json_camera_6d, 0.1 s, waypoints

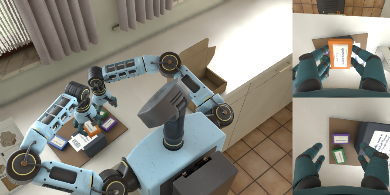R -196 60 1254, 5 65 76, -64 60 -48, 90, tips 19 -53 132, 19 53 131, -19 53 131, -19 -53 131. L -237 125 1120, 5 65 76, -80 48 -36, 46, tips 19 29 131, 19 -33 131, -19 -33 131, -19 30 131. Base. Camera 1119, -5 -65 -76
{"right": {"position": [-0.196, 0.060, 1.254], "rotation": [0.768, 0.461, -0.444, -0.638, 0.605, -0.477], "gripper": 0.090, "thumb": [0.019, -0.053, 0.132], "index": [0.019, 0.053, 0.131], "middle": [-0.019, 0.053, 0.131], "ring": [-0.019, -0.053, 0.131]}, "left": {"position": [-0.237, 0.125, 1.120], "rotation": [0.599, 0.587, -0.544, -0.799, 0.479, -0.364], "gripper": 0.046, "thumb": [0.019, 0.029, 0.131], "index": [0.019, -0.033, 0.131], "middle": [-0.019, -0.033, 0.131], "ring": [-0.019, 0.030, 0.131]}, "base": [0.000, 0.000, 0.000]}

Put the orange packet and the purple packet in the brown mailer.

{"right": {"position": [-0.193, 0.103, 1.307], "rotation": [0.768, 0.461, -0.444, -0.638, 0.605, -0.476], "gripper": 0.090, "thumb": [0.019, -0.054, 0.132], "index": [0.019, 0.053, 0.131], "middle": [-0.019, 0.053, 0.131], "ring": [-0.019, -0.053, 0.131]}, "left": {"position": [-0.236, 0.125, 1.119], "rotation": [0.592, 0.595, -0.544, -0.805, 0.474, -0.357], "gripper": 0.032, "thumb": [0.019, 0.014, 0.127], "index": [0.019, -0.010, 0.125], "middle": [-0.019, -0.007, 0.125], "ring": [-0.019, 0.006, 0.124]}, "base": [0.001, 0.000, 0.000]}
